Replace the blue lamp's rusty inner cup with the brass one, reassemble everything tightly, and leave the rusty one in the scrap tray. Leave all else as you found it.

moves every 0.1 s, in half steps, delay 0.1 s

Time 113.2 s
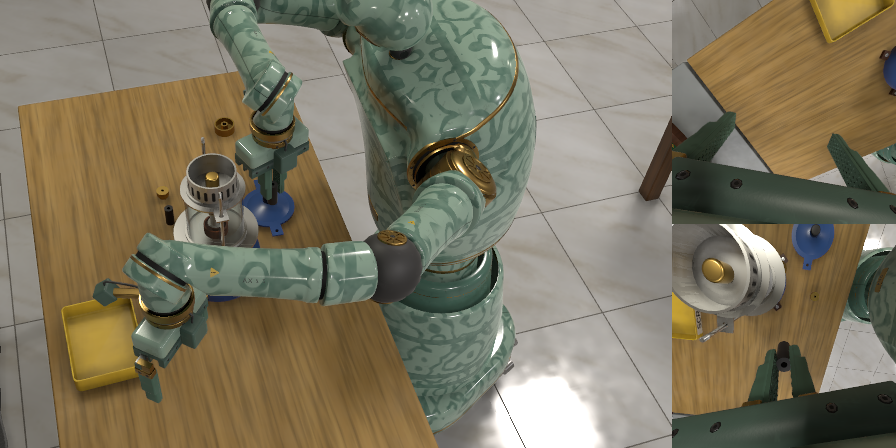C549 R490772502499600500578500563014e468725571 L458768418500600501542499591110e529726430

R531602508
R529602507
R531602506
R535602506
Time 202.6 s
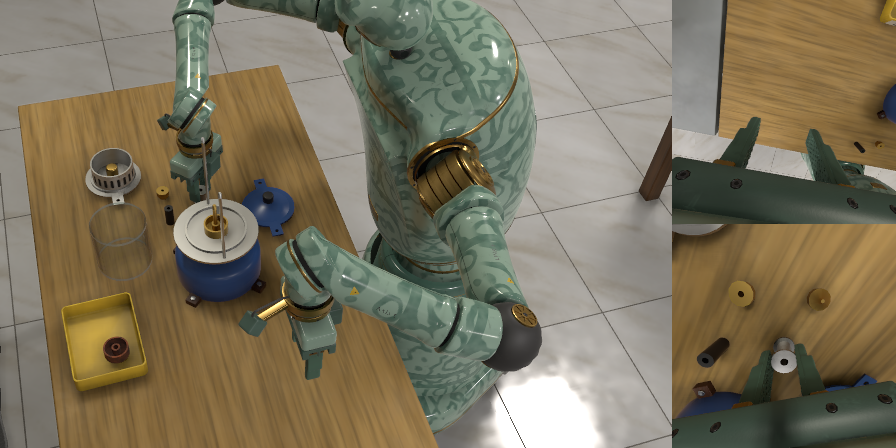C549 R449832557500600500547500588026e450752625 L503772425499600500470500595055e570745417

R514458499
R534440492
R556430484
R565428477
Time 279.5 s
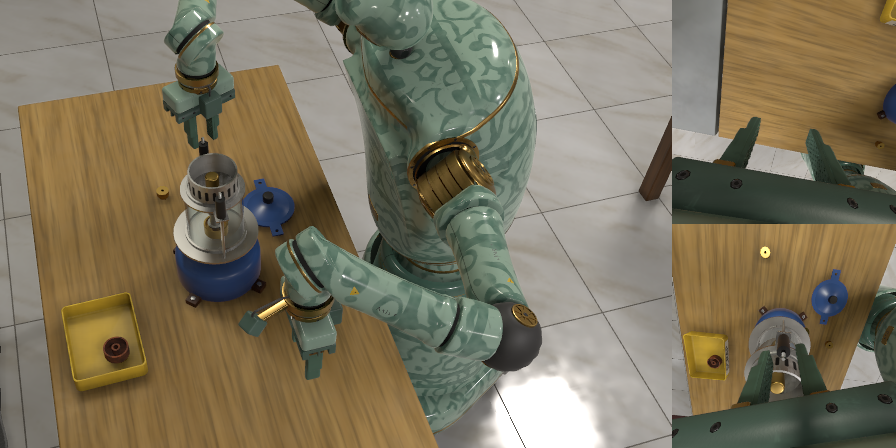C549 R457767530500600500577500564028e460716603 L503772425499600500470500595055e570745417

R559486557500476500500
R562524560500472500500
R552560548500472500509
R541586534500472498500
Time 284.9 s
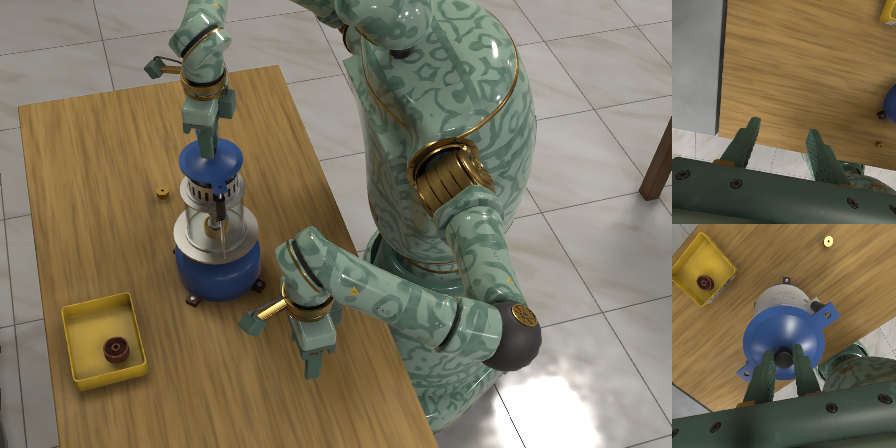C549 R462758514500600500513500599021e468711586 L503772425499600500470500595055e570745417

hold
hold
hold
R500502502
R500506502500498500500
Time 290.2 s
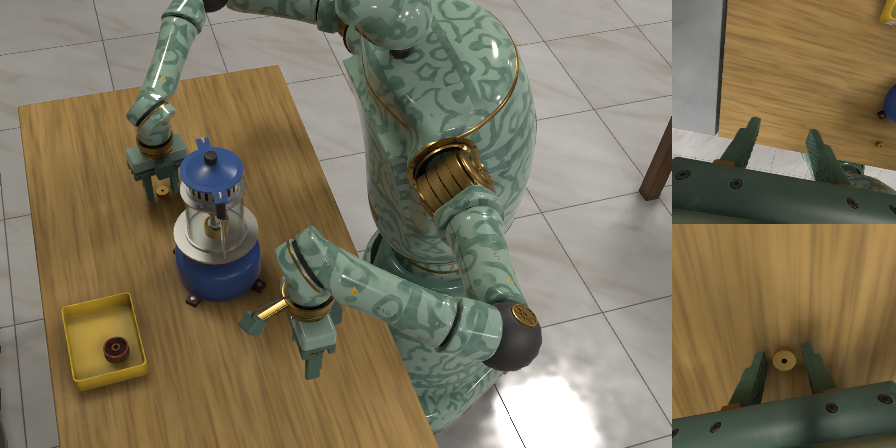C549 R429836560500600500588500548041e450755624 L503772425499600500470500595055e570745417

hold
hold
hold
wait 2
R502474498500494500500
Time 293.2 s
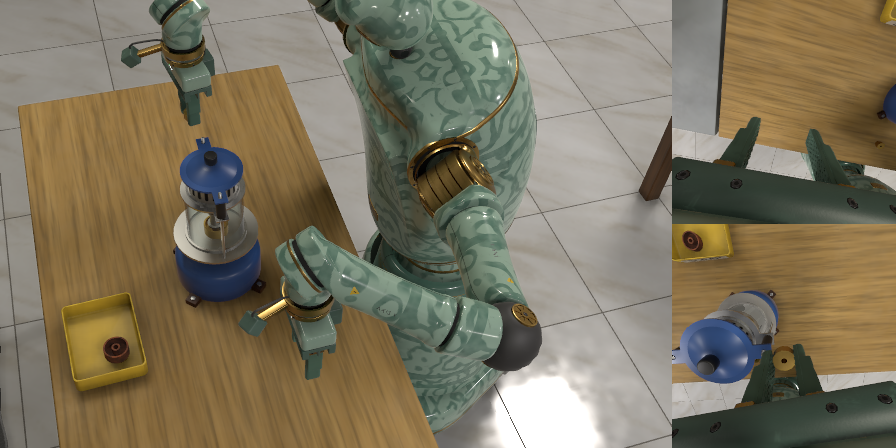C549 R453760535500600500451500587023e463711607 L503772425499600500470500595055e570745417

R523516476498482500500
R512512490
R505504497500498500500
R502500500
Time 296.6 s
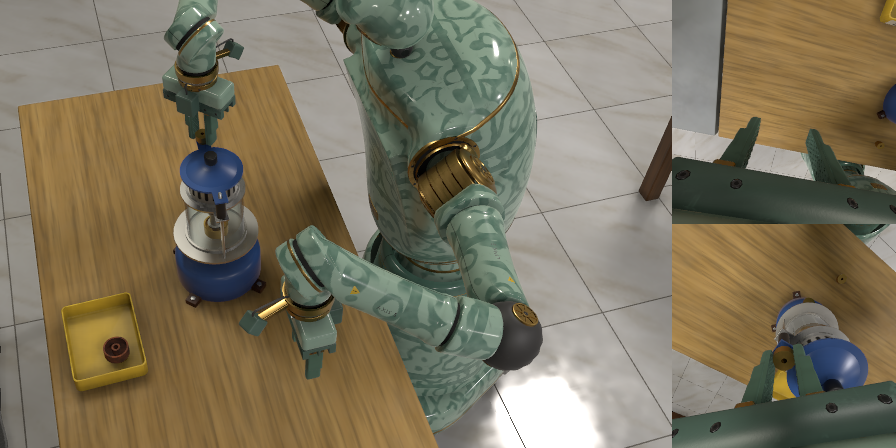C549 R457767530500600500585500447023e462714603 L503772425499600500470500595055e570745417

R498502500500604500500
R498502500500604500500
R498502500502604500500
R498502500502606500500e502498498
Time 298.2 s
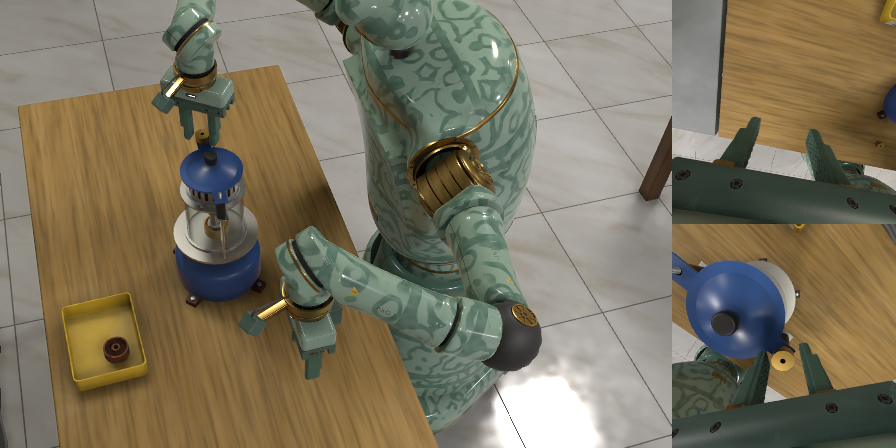C549 R456767530500600500405500531036e461715602 L503772425499600500470500595055e570745417

hold
hold
R502498500500454500500
R502498500500410500500
R502500500498396500500
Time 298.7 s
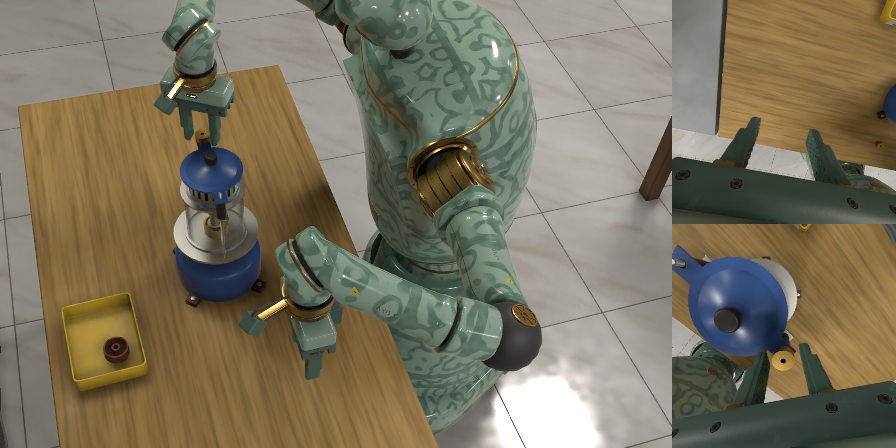C549 R457767530500600500401500516036e461715602 L503772425499600500470500595055e570745417

R502500500498394500500
R500498502500394500500
R500498502500394500500
R502498500500394500500
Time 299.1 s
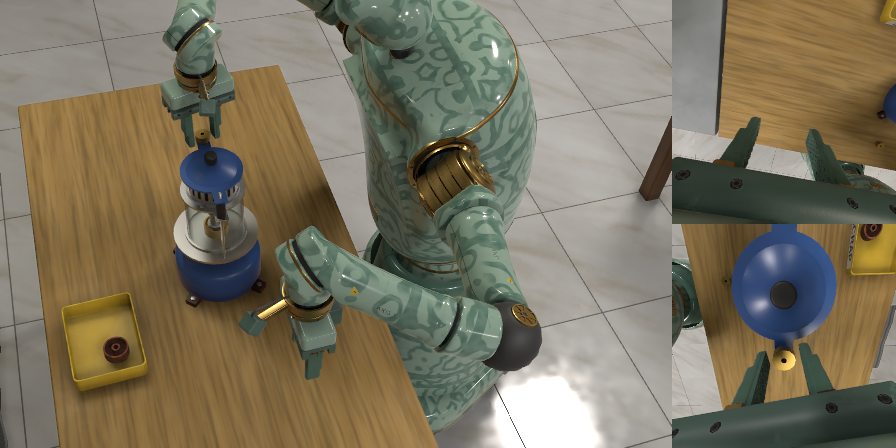C549 R457767530500600500420501440036e461715602 L503772425499600500470500595055e570745417

R502500500498394500500
R500500500498392500500
R500498502500394500500
R502498500500394500500
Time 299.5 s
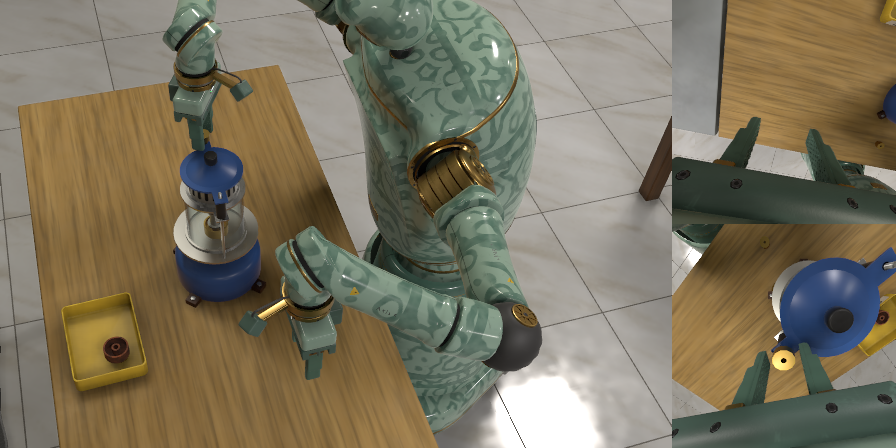C549 R457767530500600500489500401036e461715602 L503772425499600500470500595055e570745417

R502500500498392500500
R502500500498394500500
R502498502500394500500
R500498500500394500500
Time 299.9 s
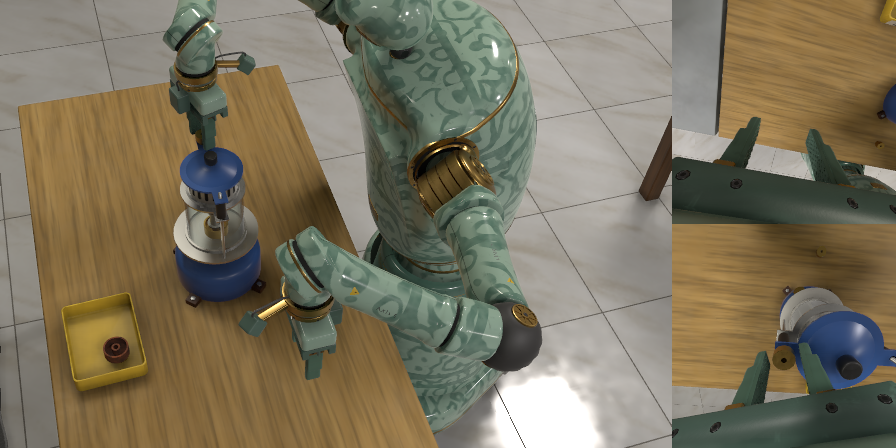C549 R457767530500600500566500425036e461714602 L503772425499600500470500595055e570745417

R500498500500396500500
R502500500500394500500
R502500500498394500500
R502498500498394500500
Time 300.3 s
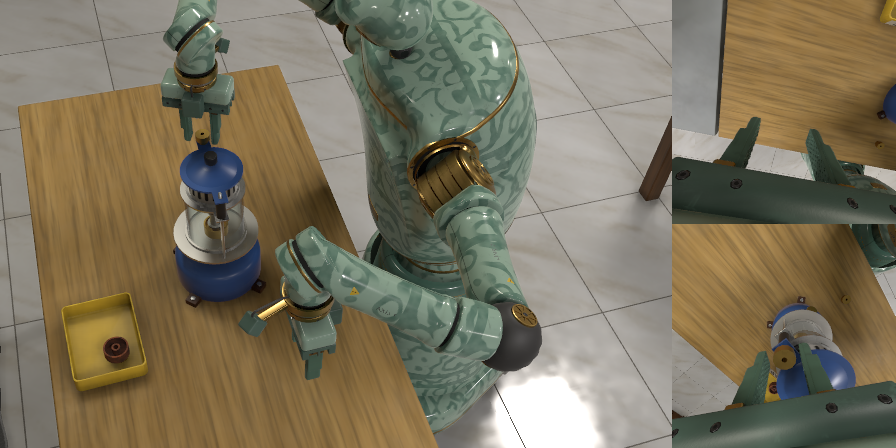C549 R457767530500600500600500497036e462714602 L503772425499600500470500595055e570745417

R500498502500394500500
R500498502500394500500
R502500500500394500500
R502500500500392500500
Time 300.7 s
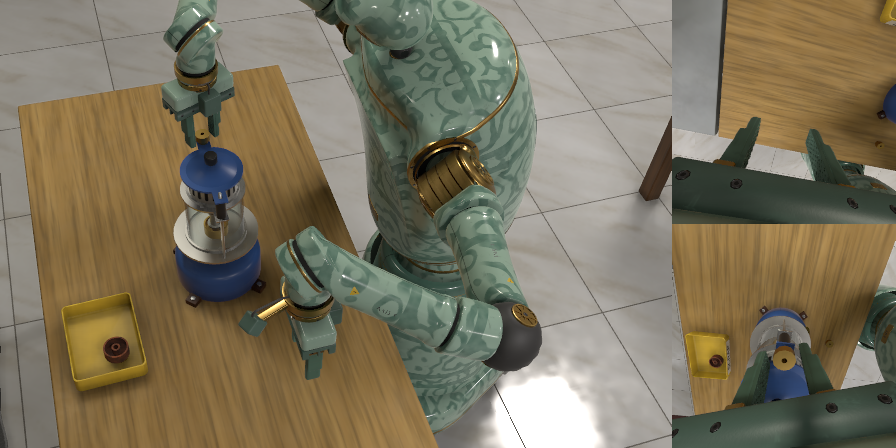C549 R457767530500600500571500570036e462714603 L503772425499600500470500595055e570745417

R502498500500394500500
R500498500500396500500
R500498500500396500500
R502500502500394498500
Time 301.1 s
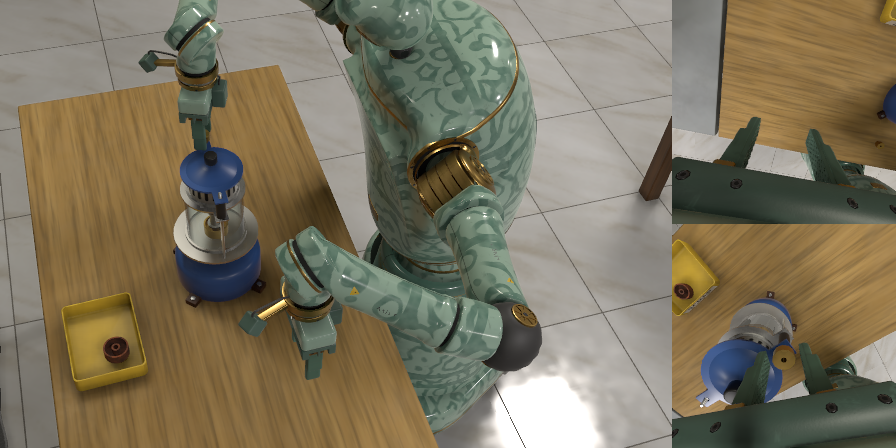C549 R457767530500600500496500600036e462714602 L503772425499600500470500595055e570745417

R502500502500402498500
R500498500500440500500
R500498500500480500500
hold
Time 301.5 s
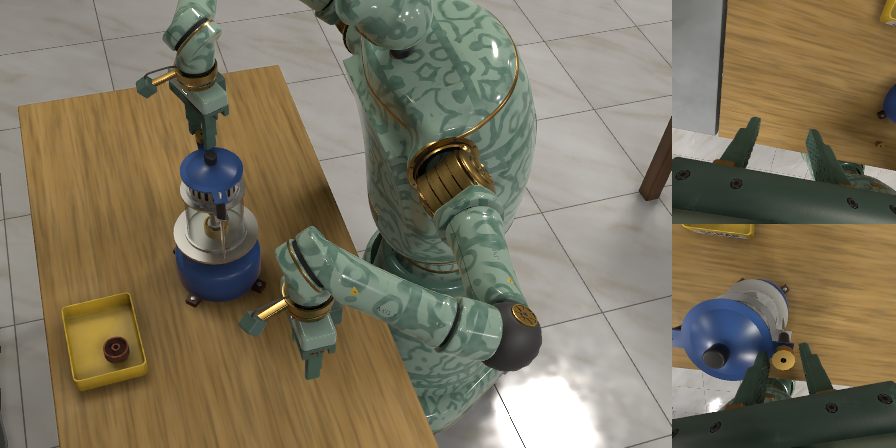C549 R457767530500600500436500577036e462714602 L503772425499600500470500595055e570745417

R502500500500500500464
hold
hold
hold
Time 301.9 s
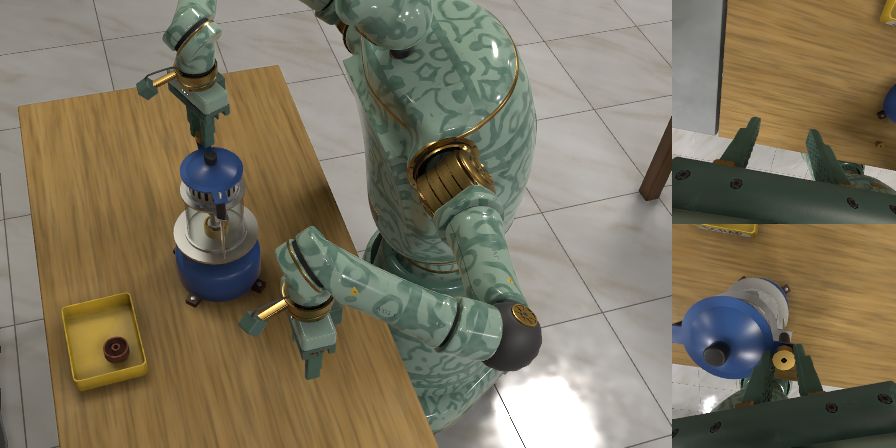C549 R457767530500600500434500575023e462714602 L503772425499600500470500595055e570745417

R502498502500508502500
R502498502500546502500
R502498502500586500500
R502498500500602500500
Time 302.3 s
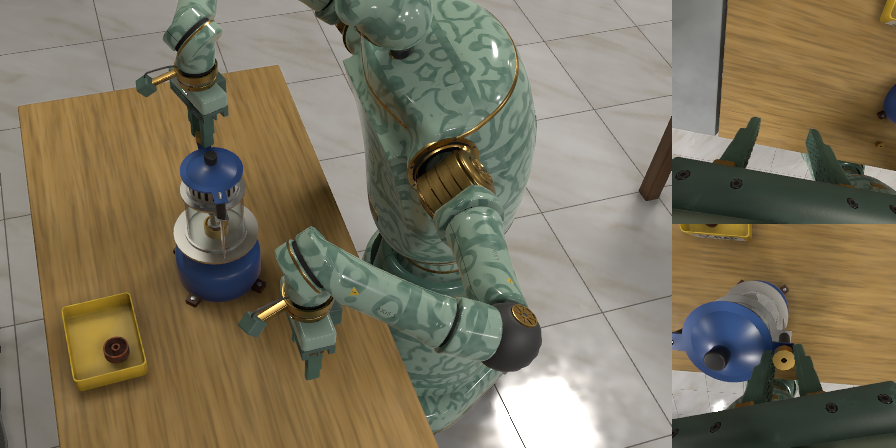C549 R457767530500600500447500585023e462714603 L503772425499600500470500595055e570745417

R502498500502606500500
R502498500502606500500
R502498502502606500500e502496498
R502498502502606500500
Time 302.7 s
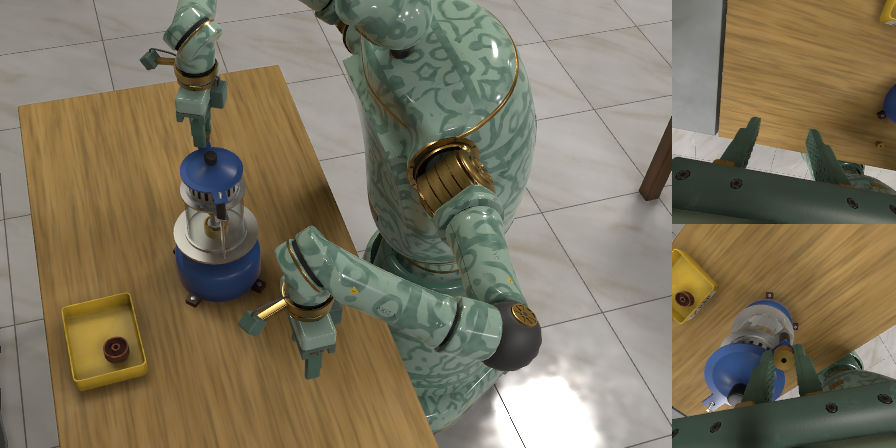C549 R457767530500600499524501597023e461714603 L503772425499600500470500595055e570745417

R502498502502606500500
R502498500502608500500
R502498500502608500500
R502498500502606498500
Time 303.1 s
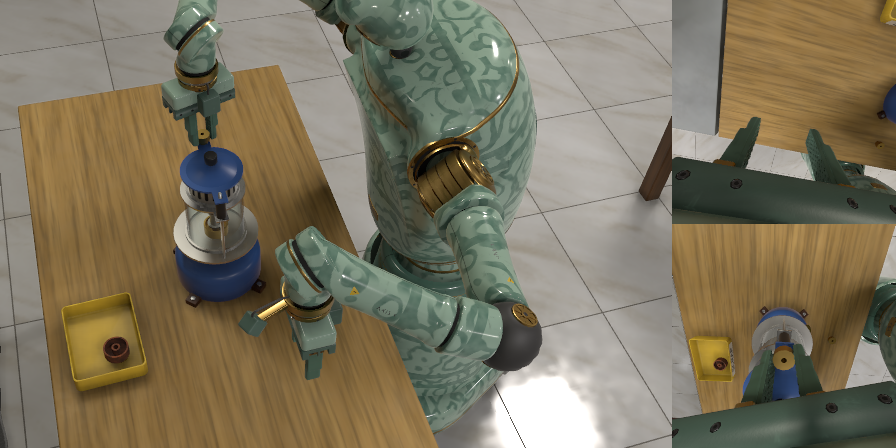C549 R457767530500600499587501549023e461714603 L503772425499600500470500595055e570745417

R502498500502606498500
R502498500502606498500
R502498500502608498500e504494499
R502498500500608498500
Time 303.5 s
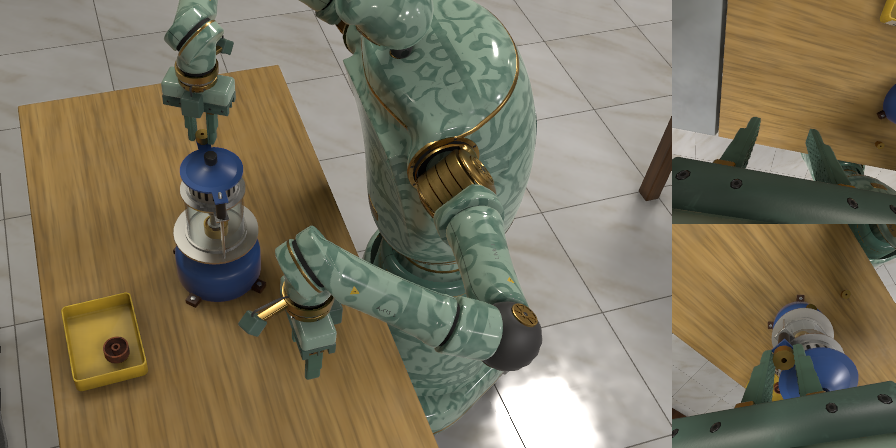C549 R457767530499600500595500470023e461714603 L503772425499600500470500595055e570745417

R500498500500606500500
R500498500500608500500
R500498500500606500500
R500498500500608500500
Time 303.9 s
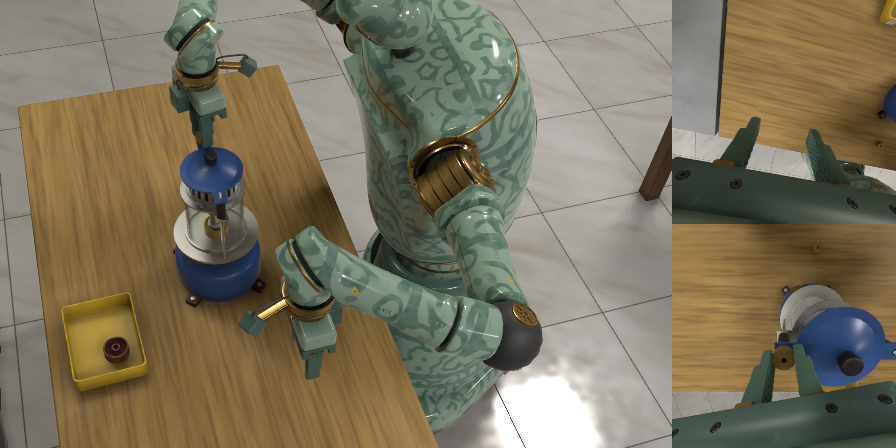C549 R457767530500600500543500410023e462714602 L503772425499600500470500595055e570745417

R500498500500606500500
R500498502500606500500
R500500502500606500500
R500498502500606500500
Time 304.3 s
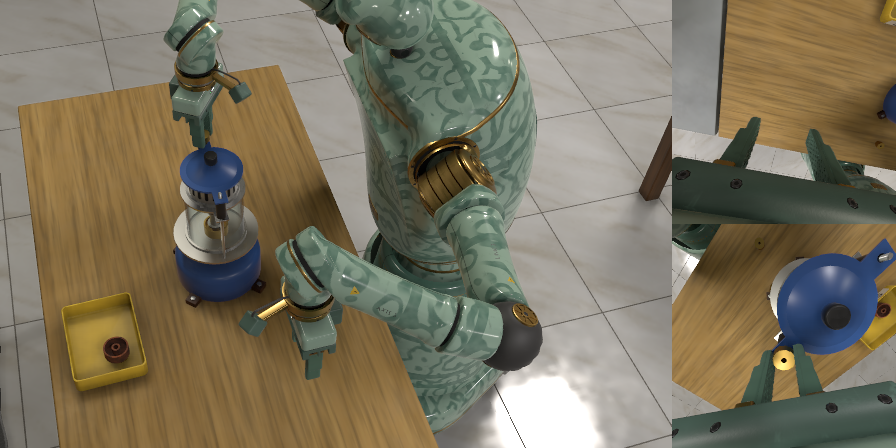C549 R457767530500600500463500407023e461714602 L503772425499600500470500595055e570745417

R500498502500608500500
R500498500500606500500
R502500502500608500500
R502500502500606500500
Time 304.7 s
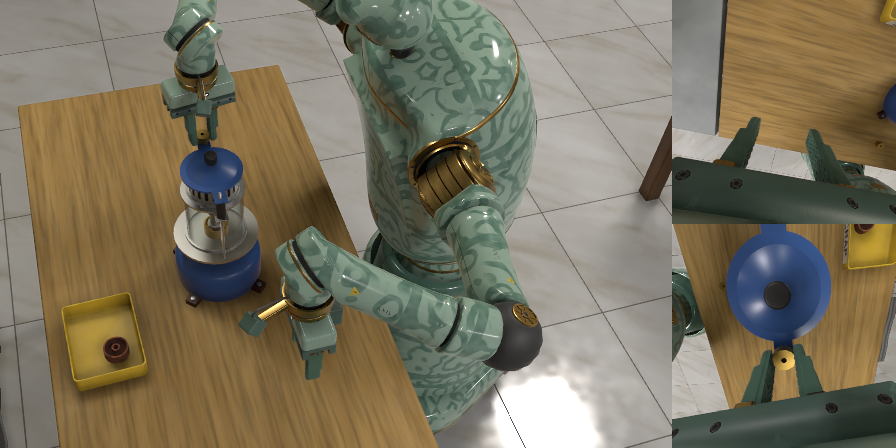C549 R457768530500600500407500464023e461715603 L503772425499600500470500595055e570745417

R502500502502598500512
R502500502500560500500
R500498500500520500500
R500498500
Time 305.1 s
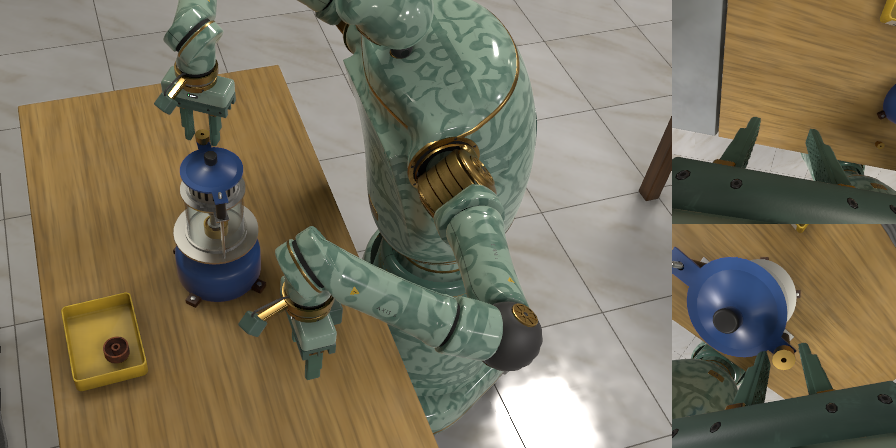C549 R457768530500600500405500530035e461715603 L503772425499600500470500595055e570745417

hold
hold
hold
R502500500500454500500
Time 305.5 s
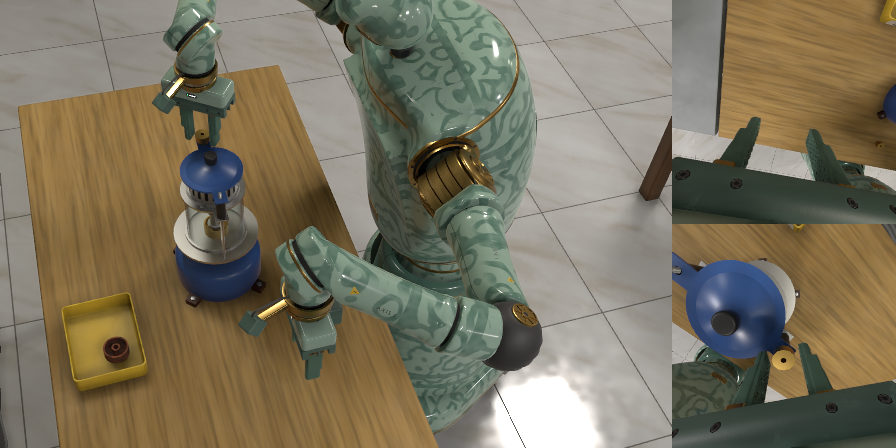C549 R457768530500600500405500531035e461715602 L503772425499600500470500595055e570745417

R502498500500410500500
R502498500500396500500
R502498500500392500500
R500500500500394500500
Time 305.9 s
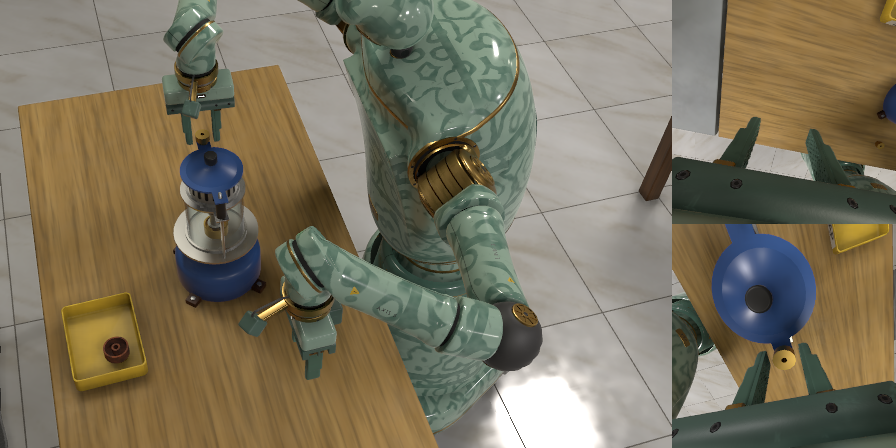C549 R457768530500600500406500467035e461715602 L503772425499600500470500595055e570745417

R500500502498394500500
R502498502498394500500
R502498502500394500500
R500498500500394500500
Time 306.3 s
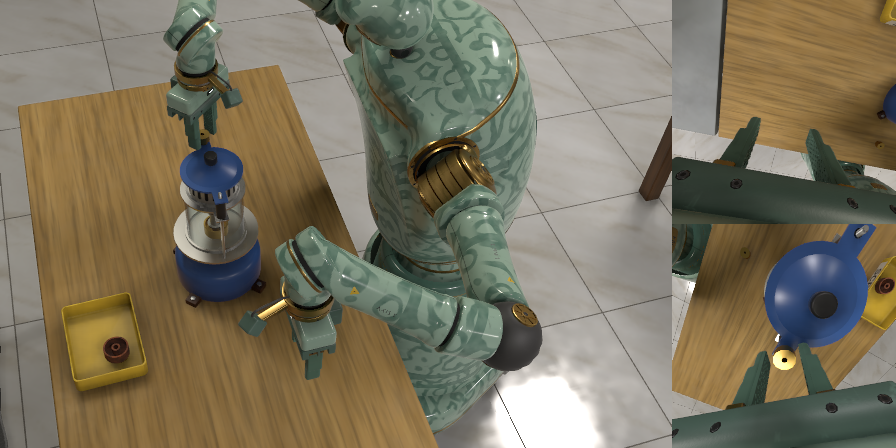C549 R457768530500600500460500408035e461715603 L503772425499600500470500595055e570745417

R500500500500394500500
R502500500500392500500
R502498500500394500500
R502498500500394500500
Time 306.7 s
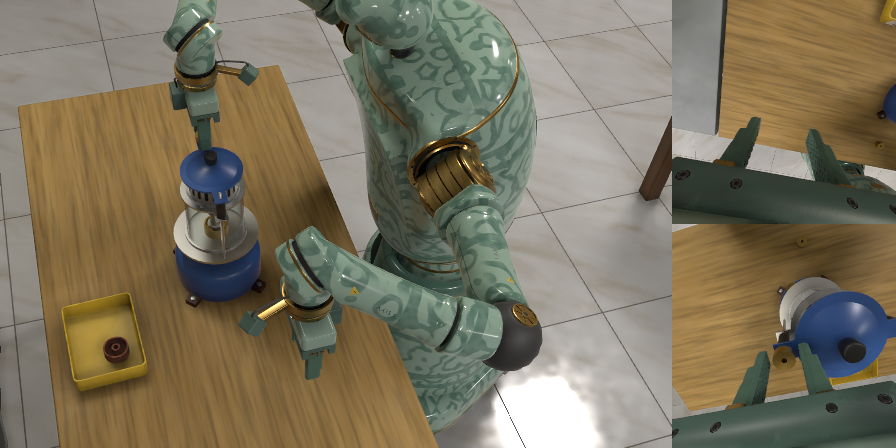C549 R457768530500600500548500412035e461714602 L503772425499600500470500595055e570745417

R502498500500392500500
R500500502498394500500
R500500502498394500500
R502498500500392500500
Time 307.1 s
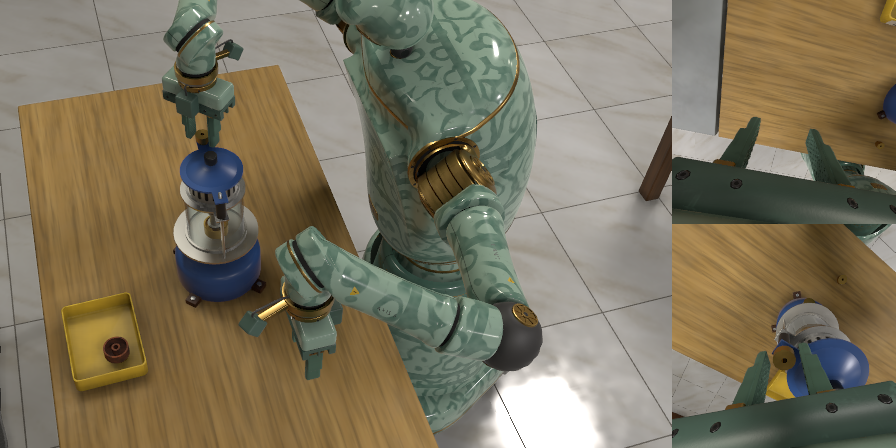C549 R457768530500600500594500466035e462714602 L503772425499600500470500595055e570745417

R502498500500394500500
R502498500500396500500
R500500500500394500500
R500500500500394498500
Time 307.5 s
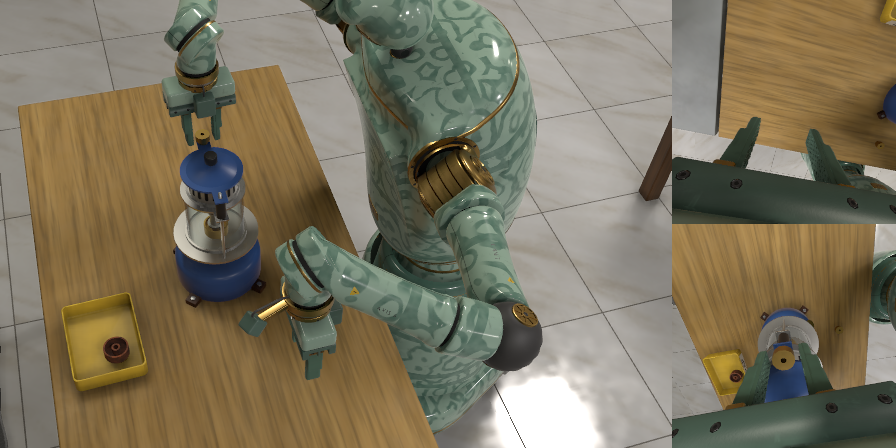C549 R457767530499600500589500546035e462714602 L503772425499600500470500595055e570745417

R502498500500394498500
R502498500498394500500
R502498500498392500500
R500500502500392500500
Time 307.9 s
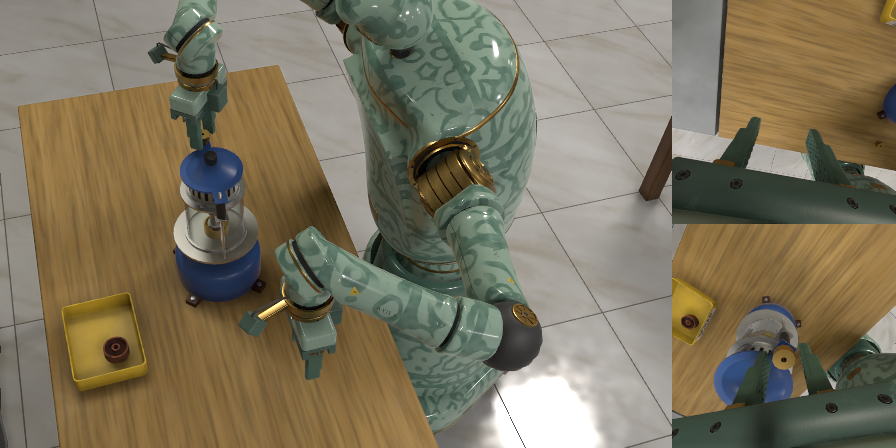C549 R457767530500600500527500596035e462714602 L503772425499600500470500595055e570745417

R500500502500392500500
R500498500500394500500
R502498500500402500500
R502500500500440500500
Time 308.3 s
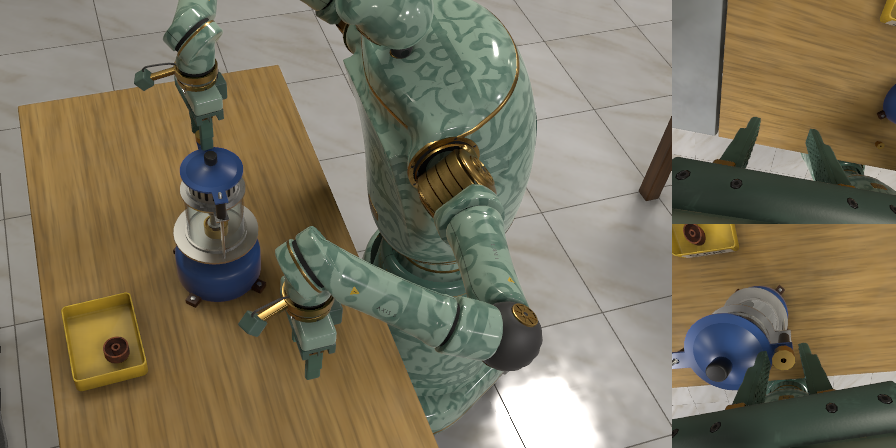C549 R457767530500600500448500585035e462714603 L503772425499600500470500595055e570745417

R500500500500480500500
hold
R502498500500502500465
hold
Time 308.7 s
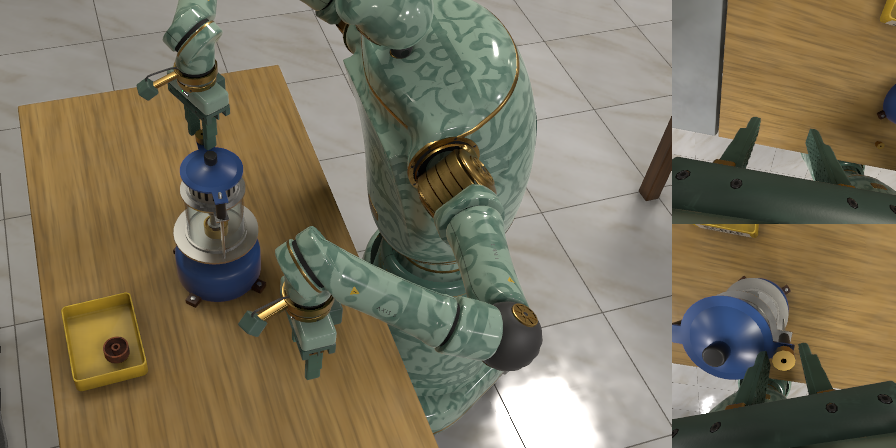C549 R457768530500600500434500575032e462714602 L503772425499600500470500595055e570745417

hold
hold
R502498502500506500500
R502498502500544500500
R502498502500584500500
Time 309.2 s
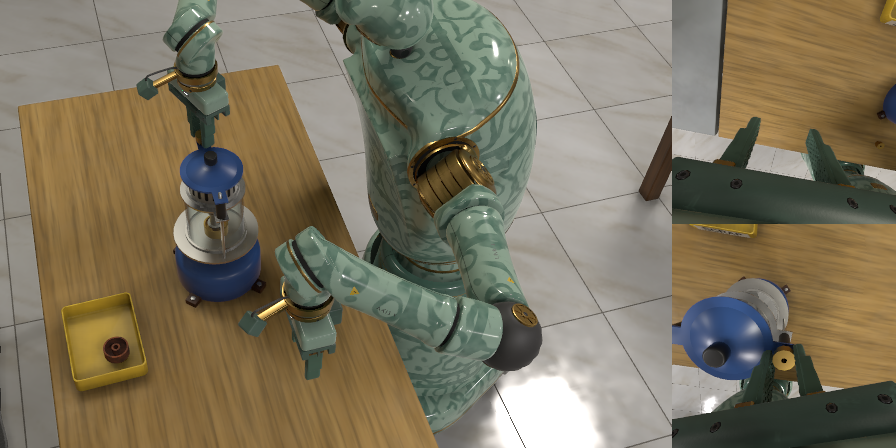C549 R457768530500600500436500576024e462714602 L503772425499600500470500595055e570745417

R502498502500600500500
R502498500500606500500
R502498500502604500500
R502498500502604500500
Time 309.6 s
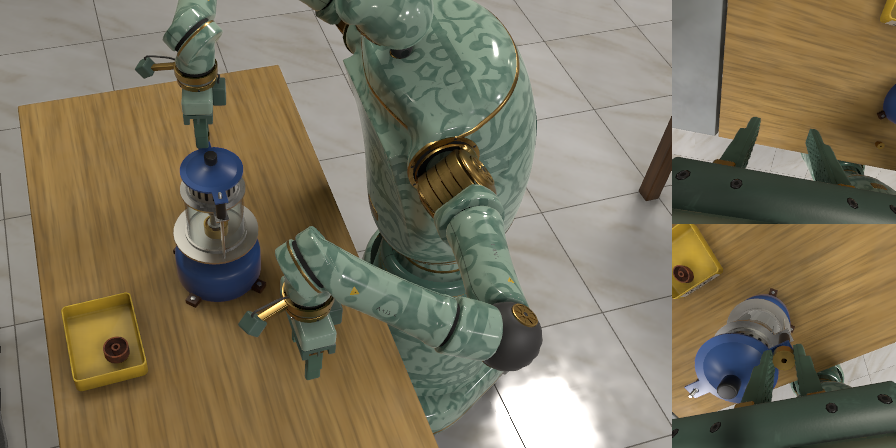C549 R457768530500600500501500600024e461714603 L503772425499600500470500595055e570745417

R502498502502604500500e504494499
R502498502502606500500
R502498502502604500500
R502498500502604500500
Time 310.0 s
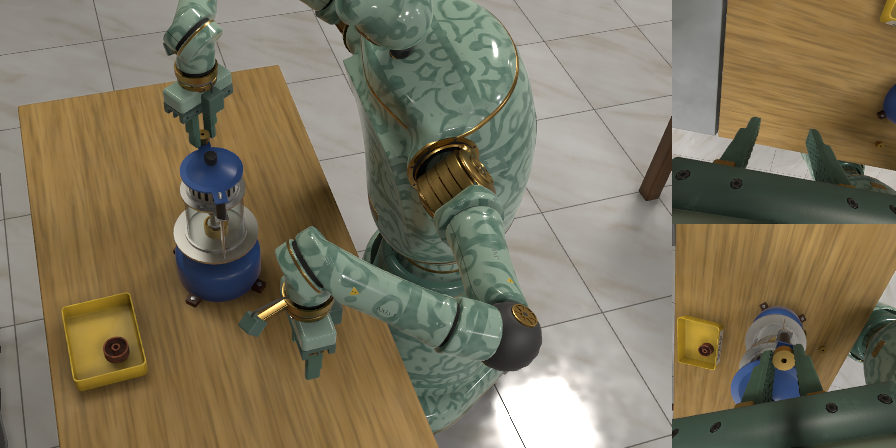C549 R457768530500600499573501568024e462714603 L503772425499600500470500595055e570745417

R502498500502604500500
R502498500502604500500
R502498500502602498500
R502498500502604498500
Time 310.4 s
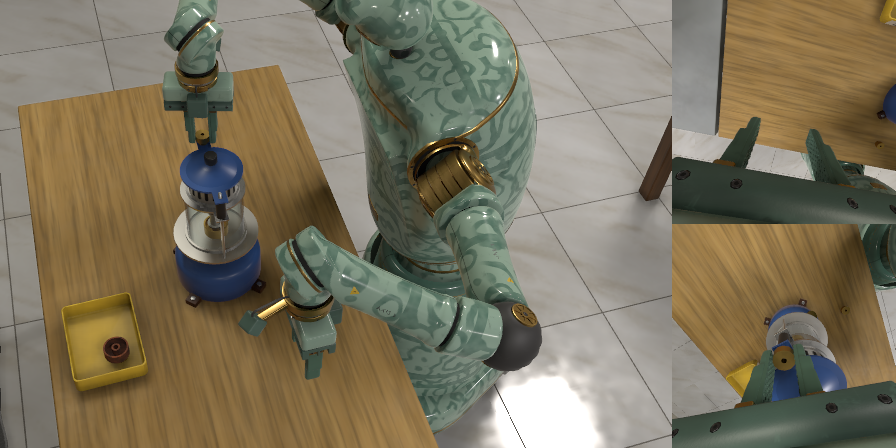C549 R457768530499600499600500495024e462714603 L503772425499600500470500595055e570745417

R502498500502604498500
R502498500502606498500
R500498500500606500500
R500498500500604500500
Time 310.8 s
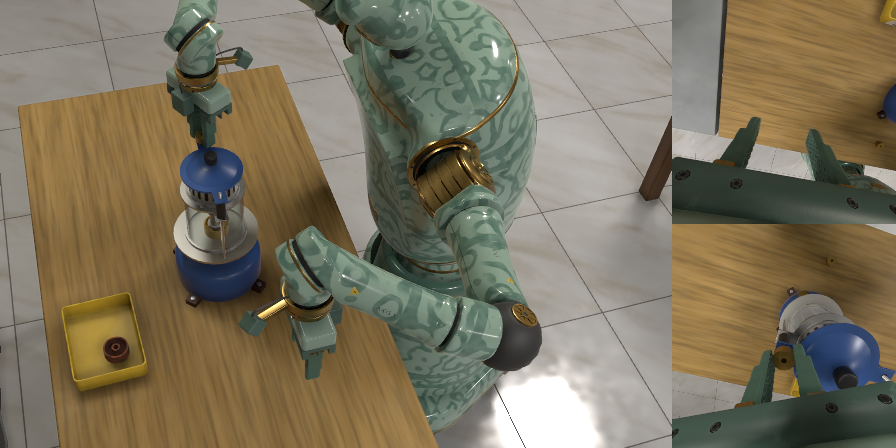C549 R457768530500600500565500424024e462714602 L503772425499600500470500595055e570745417

R500498500500604500500
R500498502500604500500
R500498502500602500500
R500498502502602500500
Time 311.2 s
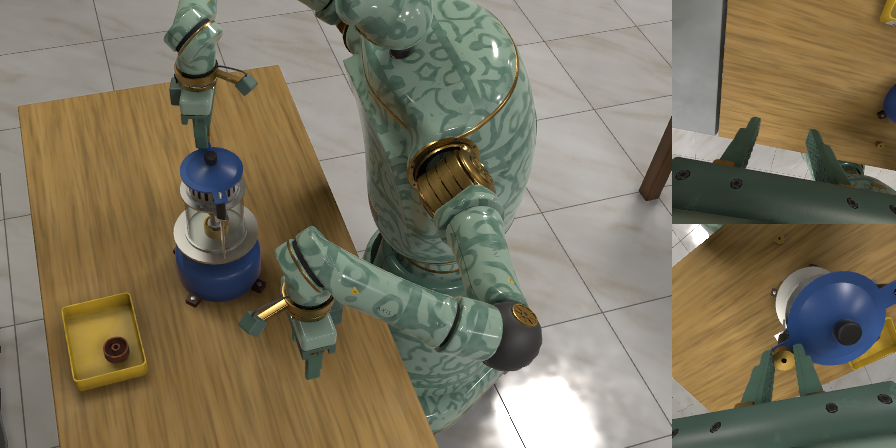C549 R457768530500600500490500400024e461715603 L503772425499600500470500595055e570745417

R500498502502604500500
R500498502502606500500
R502498502502606500500e502496498
R502498502502598500512
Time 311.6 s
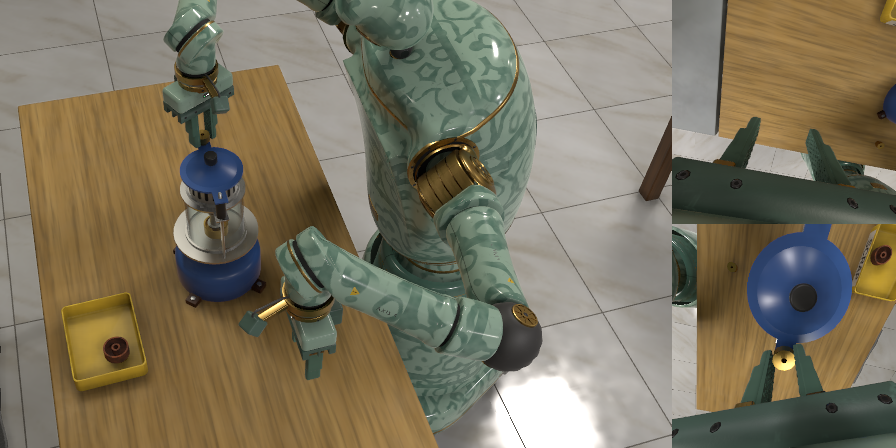C549 R457768530500600500422500437024e461715603 L503772425499600500470500595055e570745417

R502498502502558500500
R500498500500520500500
R500500500
hold
